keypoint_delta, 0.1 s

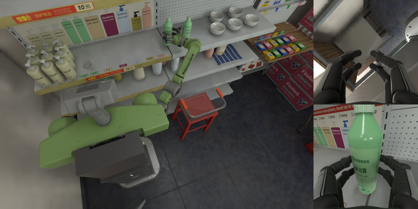R 77 700 959, -67 16 73, 74 1 67, 51, tips 18 -33 146, 18 34 146, -18 35 146, -18 -33 146. L -416 1411 68, 20 19 -96, 65 71 27, 20, tips 18 18 146, 18 -18 147, -18 -18 147, -18 18 147. Base. Camera 1863, 0 88 47, 100 0 0

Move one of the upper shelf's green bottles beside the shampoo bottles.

R447486474503497497476499482t500523494i500465488m500465489r500534488 L500500500497497498503503501t500500500i500501500m500500500r500500500 B500500500
